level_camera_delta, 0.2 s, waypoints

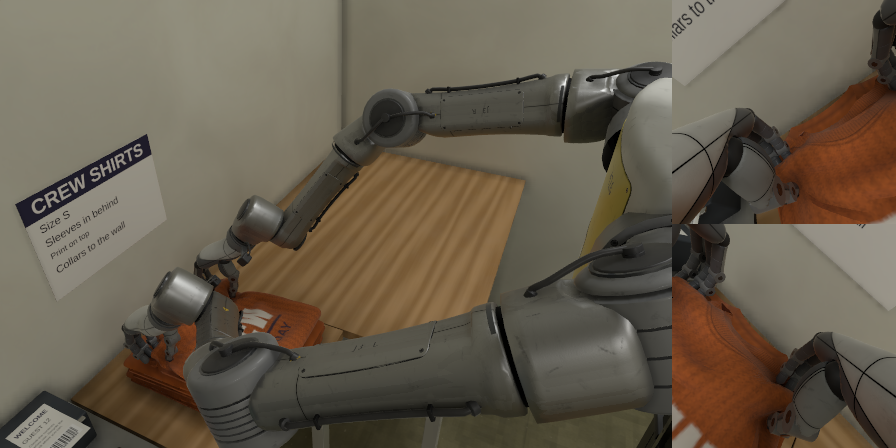R -269 772 859, 0 100 0, -98 0 19, 37, tips 14 21 135, 24 76 135, 6 74 135, -11 70 132. L -349 768 679, 0 100 1, 91 1 -41, 23, tips 15 -29 134, 25 -69 135, 7 -68 135, -11 -64 132. Base. Camera 854, 0 56 83, 100 0 0

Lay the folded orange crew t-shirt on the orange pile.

R495502502500500500498t500502499i500501500m500501501r500500500 L496501502500500500498t500499500i500500500m500499500r500499500 B500500500
